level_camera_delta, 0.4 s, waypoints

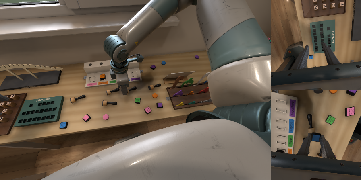R -60 479 298, 0 100 0, 20 0 -98, 32. L -510 361 153, 1 100 0, -19 0 98, 50. Base. Camera 547, 0 85 53, 100 0 0

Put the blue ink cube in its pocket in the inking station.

R491511613500505500496 L500500500500500500500
